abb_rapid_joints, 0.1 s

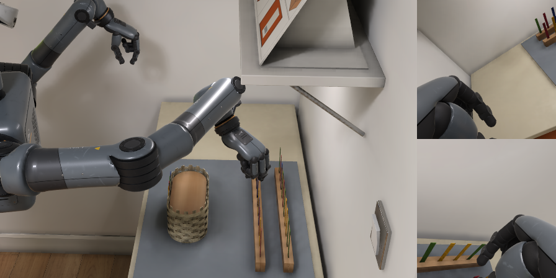R joints 91 42 -75 75 -123 96 -81, 664 -97 204, 9 -2 -100, 65 -76 7, 7, tips 17 29 124, 25 61 125, 6 44 75, -13 40 67. L joints -12 57 51 133 75 -102 14, 384 469 281, 0 0 -100, -100 0 0, 6, tips 17 -29 123, 25 -61 125, 6 -43 75, -13 -40 67. Torso joints 591. Base. Camera 331 -1339 1134, 14 83 -54, 99 -17 0
T_ROB_R: MoveAbsJ [91.4,41.8,-75.4,74.6,-123.1,95.6,-81.1], vmax, fine, tool0;
T_ROB_R: g_MoveTo 7.4;
T_ROB_R: Set_thumb [17.1,28.6,123.7];
T_ROB_R: Set_index [24.8,61.1,125.1];
T_ROB_R: Set_middle [5.6,43.9,74.9];
T_ROB_R: Set_ring [-13.1,40.3,66.5];
T_ROB_L: MoveAbsJ [-12.1,56.7,50.9,133.3,74.9,-102.0,13.6], vmax, fine, tool0;
T_ROB_L: g_MoveTo 6.3;
T_ROB_L: Set_thumb [17.1,-29.3,123.5];
T_ROB_L: Set_index [24.8,-60.9,124.8];
T_ROB_L: Set_middle [5.6,-43.3,75.1];
T_ROB_L: Set_ring [-13.1,-40.2,66.6];
Set_torso [591.2];
Set_base [0.0,0.0,0.0];

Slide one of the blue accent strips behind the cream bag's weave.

T_ROB_R: MoveAbsJ [91.3,41.6,-75.5,74.3,-123.2,95.4,-81.2], vmax, fine, tool0;
T_ROB_R: g_MoveTo 4.7;
T_ROB_R: Set_thumb [17.1,30.9,123.8];
T_ROB_R: Set_index [24.8,61.3,124.2];
T_ROB_R: Set_middle [5.6,44.1,74.5];
T_ROB_R: Set_ring [-13.1,40.3,66.6];
T_ROB_L: g_MoveTo 4.6;
T_ROB_L: Set_thumb [17.1,-31.1,123.4];
T_ROB_L: Set_index [24.8,-62.2,124.9];
T_ROB_L: Set_middle [5.6,-44.3,75.1];
T_ROB_L: Set_ring [-13.1,-40.3,67.0];
